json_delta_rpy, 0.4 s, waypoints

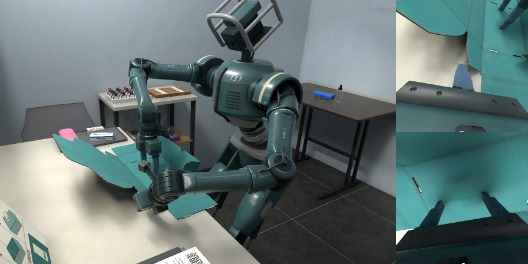R 431 -32 815, 0 0 -100, -4 100 0, 90. L 548 212 831, 1 -71 -70, -100 -2 0, 0. Base. Camera 848 943 1374, -50 -78 -37, -85 53 3

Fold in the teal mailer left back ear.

{"right": {"position": {"x": -1.1, "y": -1.6, "z": -10.8}, "rotation": {"roll": -0.4, "pitch": 0.4, "yaw": 0.2}}, "left": {"position": {"x": -53.4, "y": -37.4, "z": 21.1}, "rotation": {"roll": 0.5, "pitch": -0.1, "yaw": 8.3}}, "base": {"forward": 0.1, "left": 0.0, "turn_left": 0.0}}
